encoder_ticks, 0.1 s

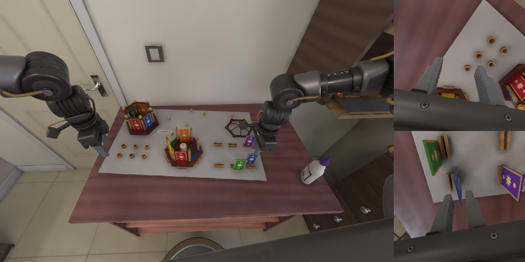R joints 105 43 -124 117 -64 -1 -103, 456 -314 125, 0 0 -100, 99 -11 0, 20. L joints 111 36 -117 111 -71 11 83, 498 271 205, 0 0 -100, 98 19 -1, 50. Torso joints 832. Base. Camera 128 -12 664, 65 -10 -75, -15 -99 0
3237,2541,641,3379,1316,2035,872,20,3314,2460,713,3307,1244,2176,2993,50,832,0,0,2048

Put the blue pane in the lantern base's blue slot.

3214,2537,638,3371,1328,2017,868,20,3313,2460,713,3307,1244,2176,2993,50,832,0,0,2048
